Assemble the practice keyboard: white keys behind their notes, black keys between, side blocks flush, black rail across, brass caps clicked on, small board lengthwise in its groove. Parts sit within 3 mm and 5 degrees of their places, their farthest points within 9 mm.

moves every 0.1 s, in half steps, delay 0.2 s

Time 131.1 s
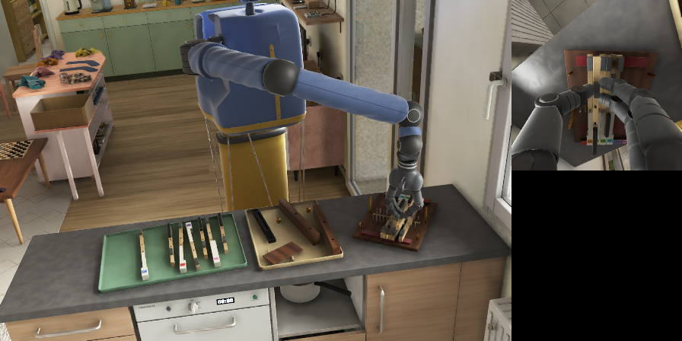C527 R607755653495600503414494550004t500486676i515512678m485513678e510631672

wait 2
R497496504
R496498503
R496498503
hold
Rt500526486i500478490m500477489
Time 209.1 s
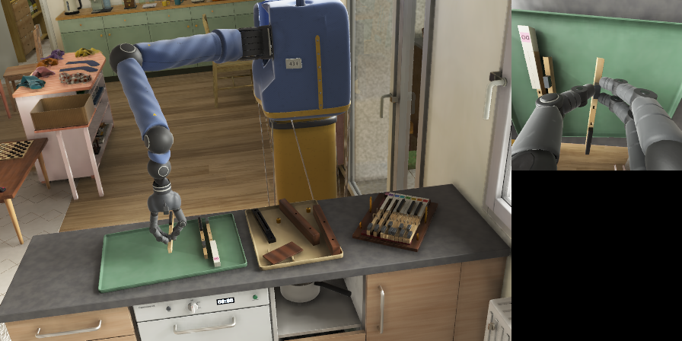C527 R405757646497600499402497481004t500487676i515513677m485513678e374624740

hold
hold
hold
R500496502
hold
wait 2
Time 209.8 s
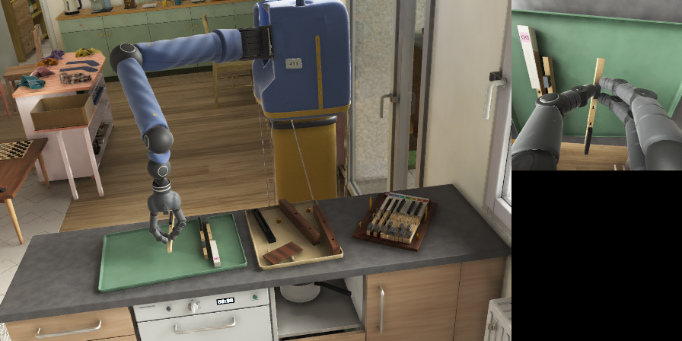C527 R405757646497600499402497481004t500487676i515514677m485513678e374624740

R502482504
R502464504
R504444502
R508430503e504470502
R537426504502502500500
R573432507502506500500
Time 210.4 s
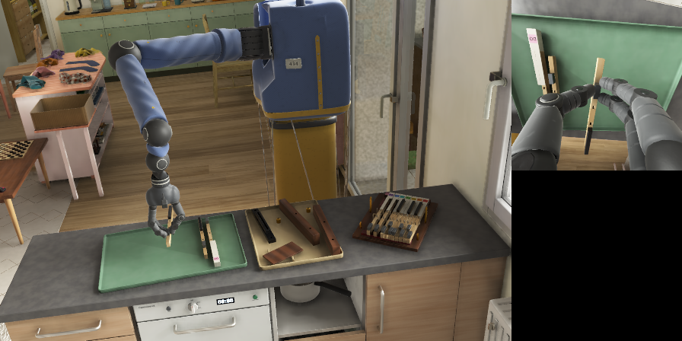C527 R405749646497600499402497481004t500487676i515514677m485513678e373621742

R605458509502510502500
R626484511500512502500
R634498513502512502500e547498447
R634498513502512500500e553496444
R634496513500512500500e555498444
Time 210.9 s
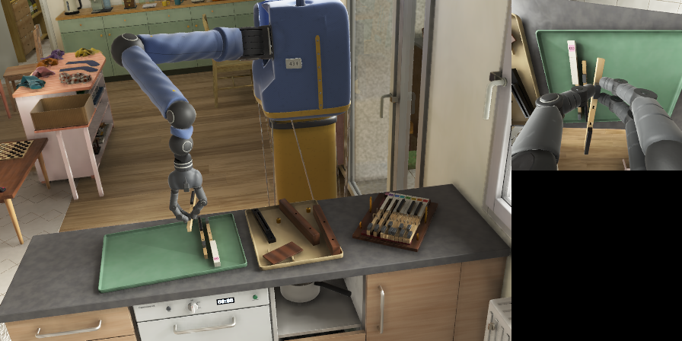C527 R429738647496600499401496489004t500487676i515514677m485513678e378615738

R632496513500510500500e555502446
R632496513500510500500e563502443
R634498512502512500500e568506441
R634496510502512500500e571504443
R632496511500512500500e577502444
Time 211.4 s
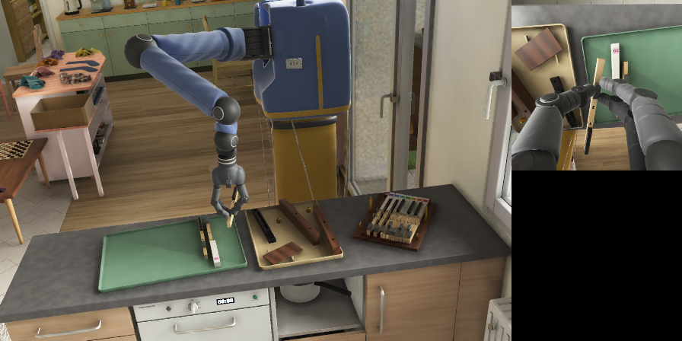C527 R464738650494600500400494499004t500487676i515514677m485513678e394613723

R632496513500512500500t500524488i500479490m500480491
R634496512502512500500t500525487e587502447
R634496513502512500500t500524488e601478449
R632496513500512500500t500519491i500483493m500484493e606478453
R632494513500510500500e600496458
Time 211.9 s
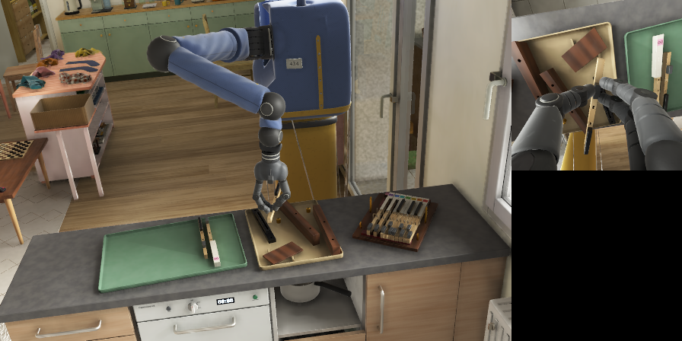C527 R499738653494600502401494511004t500487676i515514677m485513678e416613707

R632498513500510500500e598512460
R632498511500512500500t500518492i500484493m500485494e599514464
R632496511500512500500e603514467
R634496513500512500500e608516471
R634498512500512500500
